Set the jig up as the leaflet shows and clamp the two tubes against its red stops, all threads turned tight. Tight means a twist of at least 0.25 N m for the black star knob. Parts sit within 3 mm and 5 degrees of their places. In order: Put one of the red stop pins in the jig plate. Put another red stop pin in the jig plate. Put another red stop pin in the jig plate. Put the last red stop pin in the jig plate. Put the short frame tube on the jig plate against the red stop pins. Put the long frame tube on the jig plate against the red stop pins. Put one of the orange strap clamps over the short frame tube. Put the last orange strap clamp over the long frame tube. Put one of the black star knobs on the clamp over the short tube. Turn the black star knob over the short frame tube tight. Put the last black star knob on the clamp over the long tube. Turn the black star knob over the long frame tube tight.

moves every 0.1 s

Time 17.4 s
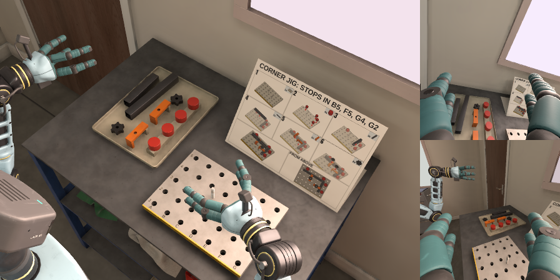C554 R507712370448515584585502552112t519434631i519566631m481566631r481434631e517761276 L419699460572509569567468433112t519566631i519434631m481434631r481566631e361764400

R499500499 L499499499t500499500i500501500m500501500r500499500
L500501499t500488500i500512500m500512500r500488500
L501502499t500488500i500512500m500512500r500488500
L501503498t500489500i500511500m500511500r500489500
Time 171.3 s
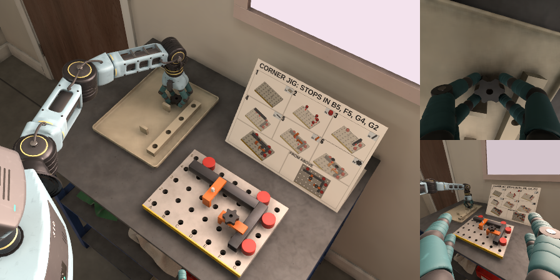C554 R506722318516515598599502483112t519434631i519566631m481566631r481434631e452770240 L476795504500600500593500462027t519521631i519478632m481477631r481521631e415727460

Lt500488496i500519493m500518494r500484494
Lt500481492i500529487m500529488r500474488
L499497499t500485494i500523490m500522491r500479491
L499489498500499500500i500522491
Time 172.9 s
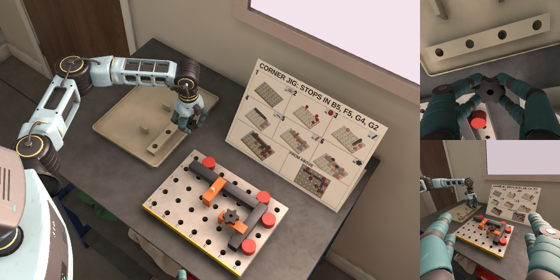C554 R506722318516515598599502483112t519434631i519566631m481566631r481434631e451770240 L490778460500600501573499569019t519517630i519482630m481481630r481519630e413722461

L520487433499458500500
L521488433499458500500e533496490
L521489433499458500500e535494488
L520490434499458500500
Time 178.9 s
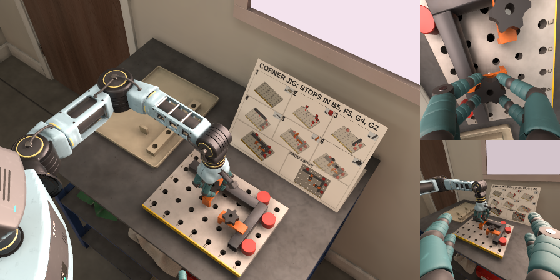C554 R506722317516515598599502483112t519434631i519566631m481566631r481434631e451770240 L507778407500600500416500446019t519517630i519482630m481481630r481519630e442722448

L498501500500566500500i503536478m503536478r503463477
L499501500500566501500i503536478m503536478r503463477
L499501500500567500500i503536478m503536479r503463477
L499501500500555500500i503536478m503536479r503463477
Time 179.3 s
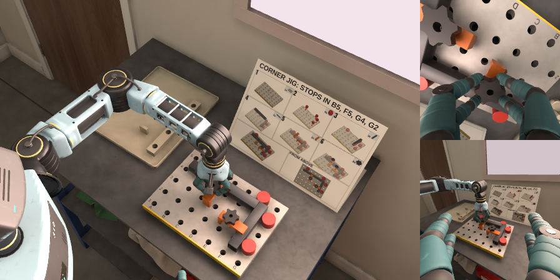C554 R506722317516515598599502483112t519434631i519566631m481566631r481434631e451770240 L507778407500600500403500524018t519517630i519482630m481481630r481519630e442722448

L499501500500533500500i503536478m503536479r503463477
Li503536478m503536478r503463477
Li503536478m503536478r503463477
Li503536478m503536479r503463477
Li503536478m503536479r503463477
Lt499489496i502520492m502520492r502479491
L499501500500499500500t500501500i500500499m500500499r500501500
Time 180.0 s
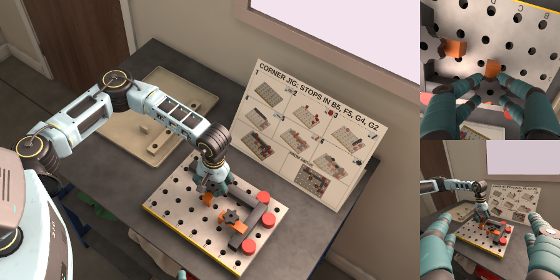C554 R506722317516515598599502483112t519434631i519566631m481566631r481434631e451770240 L507778407500600500409500542019t519517630i519482630m481481630r481519630e442723448

L499501500500498500500t500502500i500498500m500498500r500502500
L499501501500496500500t500503500i500496500m500497500r500504500
L499501501500489500500t500507500i500493500m500494500r500506500
L499500501500480500500t499508501i500492501m500493501r500507501
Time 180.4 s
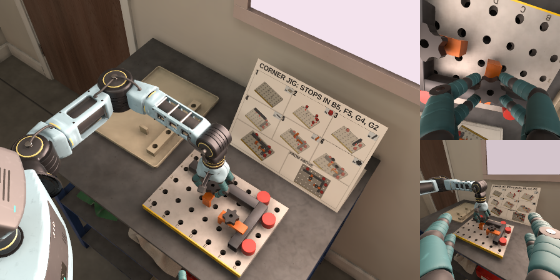C554 R506722317516515598599502483112t519434631i519566631m481566631r481434631e451770240 L507778407500600500407500537028t520522630i519477631m481476630r481524630e442723448

L499499500500466500500t499507501r500504501e501498500
L498499500500452500500t499503501i500497501m500498501
L499499499500442500500i500499500
L499500500500437500500t500499500
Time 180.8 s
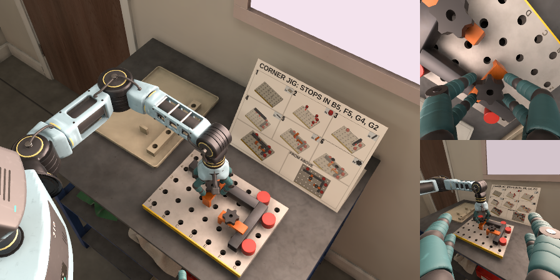C554 R506722317516515598599502483112t519434631i519566631m481566631r481434631e451770240 L507778407500600500401500485040t518528631i519472631m481472631r481528631e442722448

L499500500501435500500
L499499500501435500500e502499499
L499499500501436499500
L499499500500436499500
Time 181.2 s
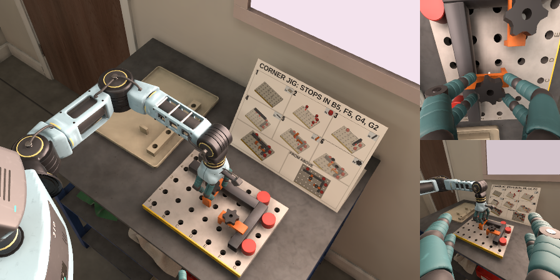C554 R506722317516515598599502483112t519434631i519566631m481566631r481434631e451770240 L507778407499600500442500418039t519527631i519472631m481472631r481528631e443722448

L498500500500435499500
L499500500500435500500e501499500
L499500500500435500500
L499499499500436500500
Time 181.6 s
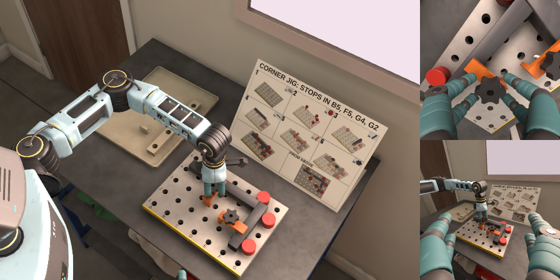C554 R506722317516515598599502483112t519434631i519566631m481566631r481434631e451770240 L507778407500600500519500402039t519527631i519472631m481472631r481528631e442722448

L499499499501436500500
L499499500501436500500
L499499500501435500500
L499500500500435500500e501498500
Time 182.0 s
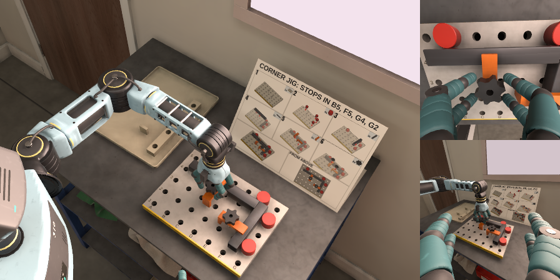C554 R506722317516515598599502483112t519434631i519566631m481566631r481434631e451770240 L507778407499600500584501445039t519527631i519472631m481472631r481528631e442723448

L499500500500436499500
L499499500500436500500
L498499500500436500500
L499500500500435500500
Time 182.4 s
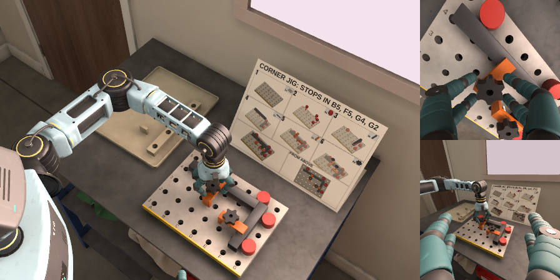C554 R506722317516515598599502483112t519434631i519566631m481566631r481434631e451770240 L507778407500600500598500522039t519527631i519472631m481472631r481528631e442722448

L499500500501435500500
L499500500501435500500
L499499499500436500500e502498499
L499499499500436500500
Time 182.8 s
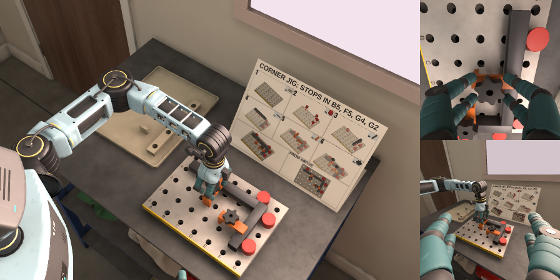C554 R506722317516515598599502483112t519434631i519566631m481566631r481434631e451770240 L507778407500600500552500586039t519527631i519472631m481472631r481528631e442723448

L499499500500436500500
L499500500500435500500
L499500500500447500500
L499499500500469500500
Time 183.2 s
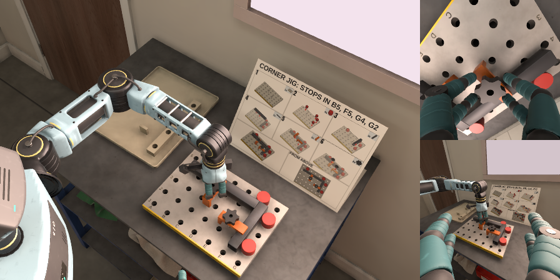C554 R506722317516515598599502483112t519434631i519566631m481566631r481434631e451770240 L507778407500600500477500597039t519527631i519472631m481472631r481528631e442723448

L499499500500488500500
hold
hold
hold
Lt500495500i500505500m500505500r500495500
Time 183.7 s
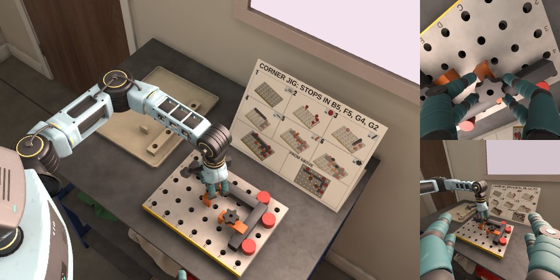C554 R506722317516515598599502483112t519434631i519566631m481566631r481434631e451770240 L507778407499600500467500594039t519527631i519472631m481472631r481528631e442723448

L499500500500501500500
Lt500495500i500505500m500505500r500495500
L499499500500502500500t500495500i500505500m500505500r500495500
L499499500500503500500t500495500i500505500m500505500r500495500
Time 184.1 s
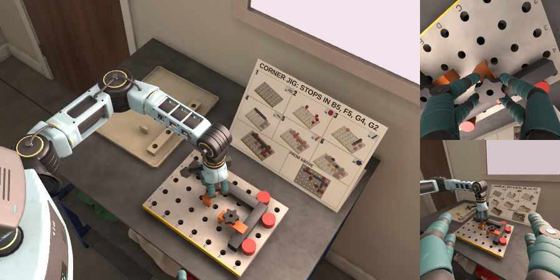C554 R506722317516515598599502483112t519434631i519566631m481566631r481434631e451770240 L507778407499600500468500595028t519522631i519477631m481478631r481522631e442723448

L499499500500507500500t500501500i500502500m500505500r500495500
L499500500500518500500t500495499i500508498m500508498r500492498
L499500500500531500500t500484494i500524490m500523490r500478491
L499500500500546500500t500480491i500530486m500529486r500471486e501498500
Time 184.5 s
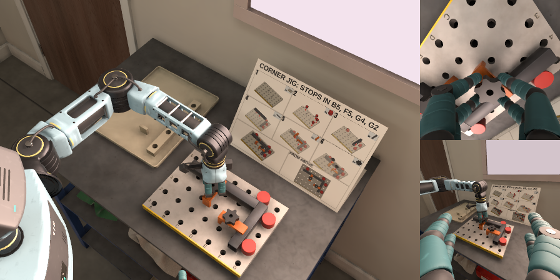C554 R506722317516515598599502483112t519434631i519566631m481566631r481434631e451770240 L507778407499600500495500600022t519518631i519481631m481481631r481519631e442723448

L499499500500556500500t500480491i500530485m500529485r500471485
L499499500500561500500t499479490i500533482m500532482r500469483
L498499500500563500500t499477489i500536479m500535479r500466480
L498498500499564500500t499476488i500537478m500536478r500465479
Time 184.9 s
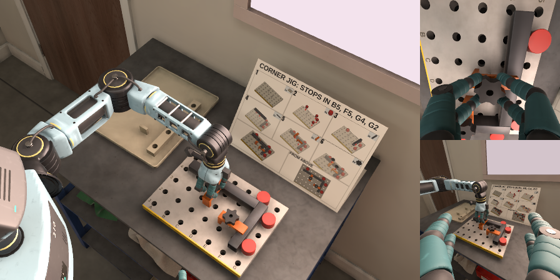C554 R506722317516515598599502483112t519434631i519566631m481566631r481434631e451770240 L507779407499600500556500583020t520517630i519481630m481482630r481518630e442723448

L498498500499564500500
L499498500500564500500e501498500
L498498500500564499500
L498498500500564499500
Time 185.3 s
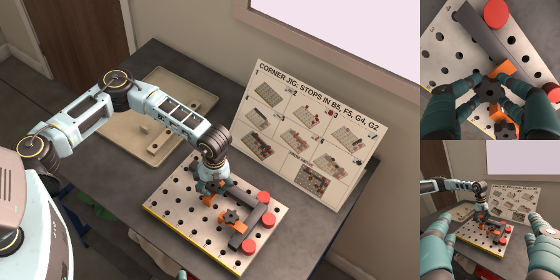C554 R506722317516515598599502483112t519434631i519566631m481566631r481434631e451770240 L507779407500600500600500508020t520517630i519481630m481482630r481518630e442722448

L499498500500564500500
L499498500500564500500
L499498500500564500500
L499498500499564500500e501498500
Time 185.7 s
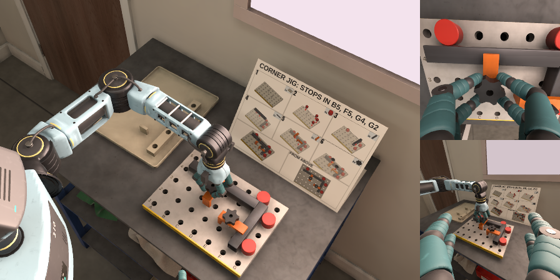C554 R506722317516515598599502483112t519434631i519566631m481566631r481434631e451770240 L507779407499600501575501434020t520517630i519481630m481482630r481518630e442723448

L499498500499564500500
L499498500499563500500
L499498500500563500500
L499498500500564500500
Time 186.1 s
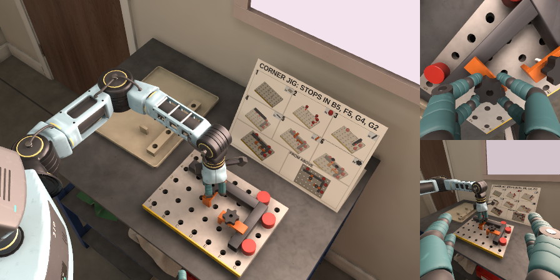C554 R506722317516515598599502483112t519434631i519566631m481566631r481434631e451770240 L507779407499600501506501400020t520517630i519481630m481482630r481518630e442723448

L499498500500564500500
L499498500499564500500
L499498500499564500500e501497500
L499498500499564500500
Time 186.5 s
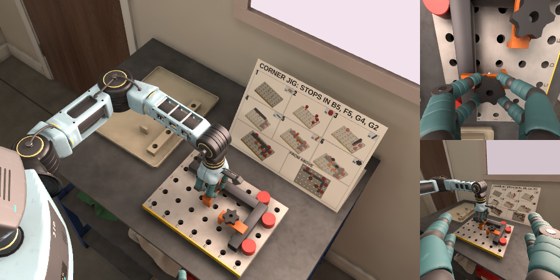C554 R506722317516515598599502483112t519434631i519566631m481566631r481434631e451770240 L507779407500600500433500426020t520517630i519481630m481482630r481518630e442723448

L499498500500564500500
L499498500500564500500
L499498500500564500500
L499498500500564501500t498477489i501537478m501536478r501465479
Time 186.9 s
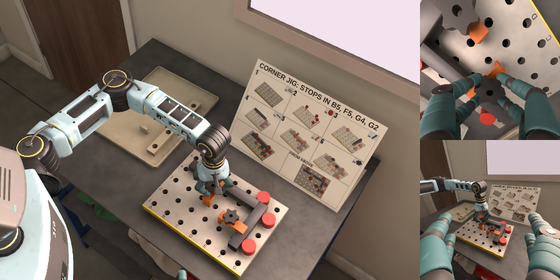C554 R506722317516515598599502483112t519434631i519566631m481566631r481434631e451770240 L507779407500600500400500496020t520517630i519481630m481482630r481518630e442723448

L499498499500560501500
L499498499500542500500
hold
L499498500500506500500
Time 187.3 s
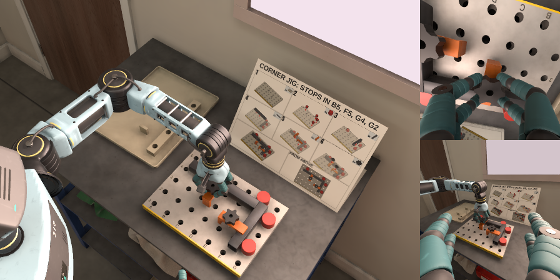C554 R506722317516515598599502483112t519434631i519566631m481566631r481434631e451770240 L507779407500600500409500541020t519517630i519481630m481482630r481518630e442723448

Lt499482492i501530484m501530484r501471485
Lt499485494i501527487m501526487r501475488
Lt499487495i501523490m501522490r501479490
Lt500495499i500508498m500508498r500492498
L499498499500499500500t500501500i500499500m500499500r500501500
L499499499500497500500t500502500i500497500m500497500r500502500
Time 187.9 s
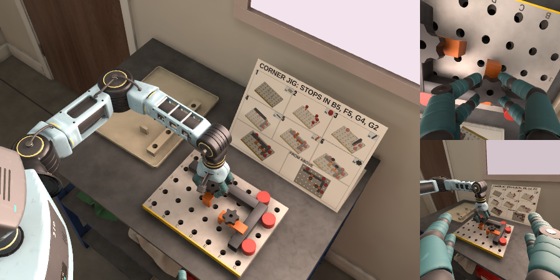C554 R506722317516515598599502483112t519434631i519566631m481566631r481434631e451770240 L507779407500600500409500541023t520519630i519480631m481481631r481520631e442723448

L499499500500494500500t500504500i500496500m500496500r500504500
L499499500500485500500t499507500i500493500m500493500r500507500
L499499500501474500500t499508500i500493500m500493500r500508500e501497500
L499500500501458500500t499504500i500496500m500495500r500505500
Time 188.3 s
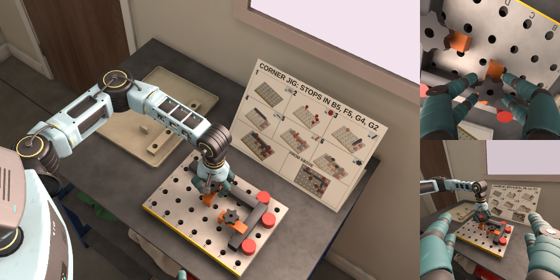C554 R506722317516515598599502483112t519434631i519566631m481566631r481434631e451770240 L507779407500600500402500519039t519528630i519473631m481473631r481527631e442723448

L499500500500446500500m500498500r500502500
L498499500500439500500
L498499500500436500500t500500501
L499499500501436500500
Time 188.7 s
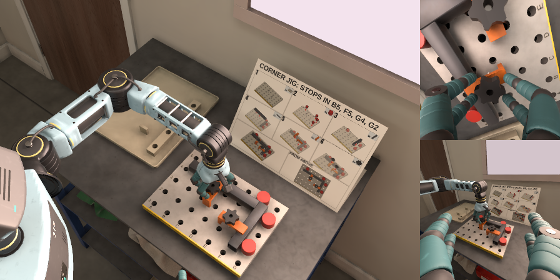C554 R506722317516515598599502483112t519434631i519566631m481566631r481434631e451770240 L507779407499600500415499447040t519528631i519472631m481472631r481528631e442723448

L499500500501436499500e501498500
L499500500501436499500
L499499500500435499500
L499499500500435500500
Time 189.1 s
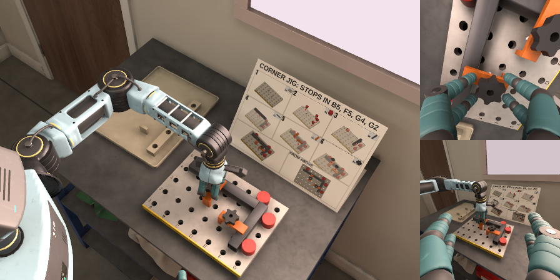C554 R506722317516515598599502483112t519434631i519566631m481566631r481434631e451770240 L507779407500600500469500405040t519528631i519472631m481472631r481528631e442722448

L499499499500435500500
L499500499500436500500
L499500500501436500500e501498500
L499499500501436500500
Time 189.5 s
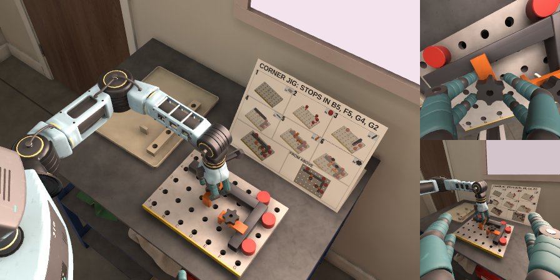C554 R506722317516515598599502483112t519434631i519566631m481566631r481434631e451770240 L507779407499600500556501417040t519528631i519472631m481472631r481528631e442723448

L499499500501436500500
L499499500500435499500
L499500500500435499500
L499499500500436500500
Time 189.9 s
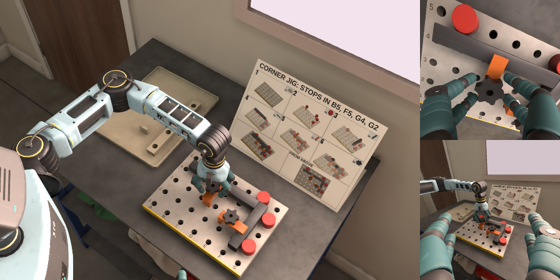C554 R506722317516515598599502483112t519434631i519566631m481566631r481434631e451770240 L507779407500600500596500473040t519528631i519472631m481472631r481528631e442723448

L499499500500436500500
L499499499501436500500e502498499
L498500499501435500500
L499500499500436500500
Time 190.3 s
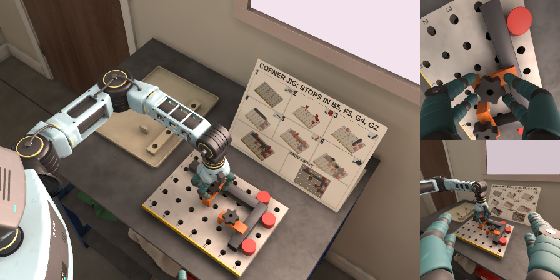C554 R506722317516515598599502483112t519434631i519566631m481566631r481434631e451770240 L507779407500600500587500550040t519528631i519472631m481472631r481528631e442722448

L499500500500436500500
L499499501500436500500
L499499500500435500500e502498500
L499499500500435500500
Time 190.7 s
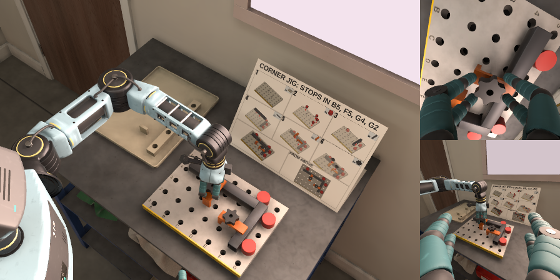C554 R506722317516515598599502483112t519434631i519566631m481566631r481434631e451770240 L507779407500600500514500599040t519528631i519472631m481472631r481528631e442723448

L499499500500439500500
L499499500500458500500
L499500500500479500500
hold
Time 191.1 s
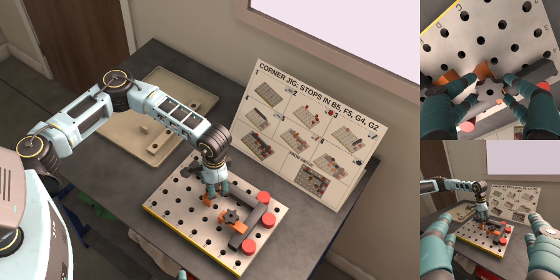C554 R506722317516515598599502483112t519434631i519566631m481566631r481434631e451770240 L507779407500600500467500595040t519528631i519472631m481472631r481528631e442722448

hold
hold
Lt500494500i500505500m500505500r500495500
L499499500500501500500
L499499500500502500500t500494500i500505500
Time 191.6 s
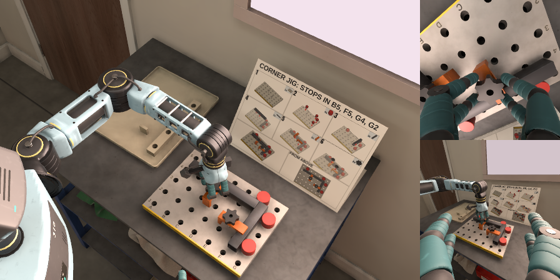C554 R506722317516515598599502483112t519434631i519566631m481566631r481434631e451770240 L507779407499600500468500595031t519523631i519476631m481476631r481524631e442722448

Lt500494500i500505500m500505500r500495500
L499499500500503500500t500499499i500505500
L499500500500506500500t500500499i500499500m500505500r500496500
L499500499500518500500t500493498i500507498m500507498r500494498
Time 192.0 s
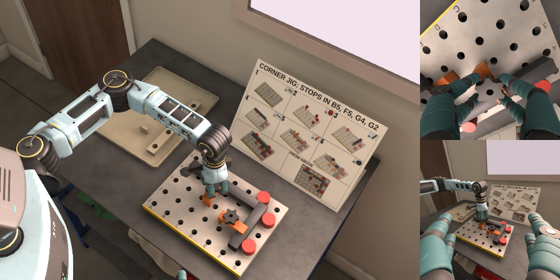C554 R506722317516515598599502483112t519434631i519566631m481566631r481434631e451770240 L507779407499600500473500596028t519522631i519477631m481479631r481522631e442722448

L499500500500531500500t500483494i500522491m500520492r500479492
L498499500500546500500t500478492i500531486m500528487r500471487
L499499500500556500500t500479491i500530485m500528486r500471486
L499499499500562500500t499478490i500533483m500532483r500469484
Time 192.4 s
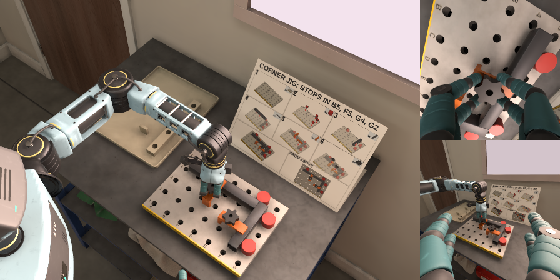C554 R506722317516515598599502483112t519434631i519566631m481566631r481434631e451770240 L507779407499600500530500595021t520517630i519480630m481481630r481518630e442723448

L498499499500563500500t499476488i500536479m500535480r500467481e502497500
L498499500499564500500t499475488i500538478m500536479r500465480
L498499500499564500500r500465479
L498499500500564500500
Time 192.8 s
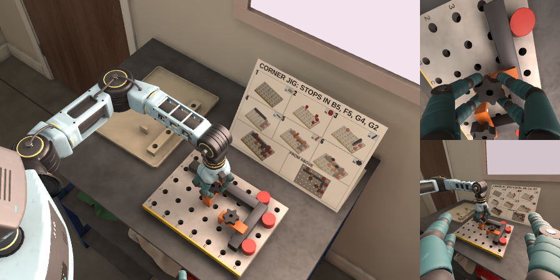C554 R506722317516515598599502483112t519434631i519566631m481566631r481434631e451770240 L507779407499600500589501545020t520517630i519481630m481482630r481518630e442722448

L498499500500564500500
L499499500500564500500
L499499500500564500500
L499499500499564500500
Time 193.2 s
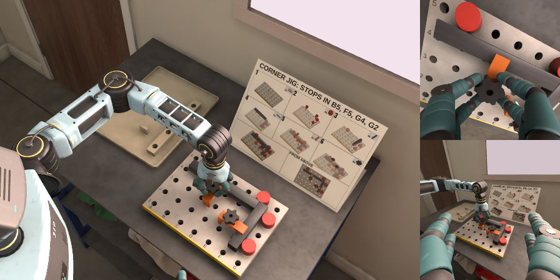C554 R506722317516515598599502483112t519434631i519566631m481566631r481434631e451770240 L507779407499600501597501478020t520517630i519481630m481482630r481517630e443723448

L499499500499563500500e500497501
L499499501499563500500
L499499501500564500500
L499499500500564500500
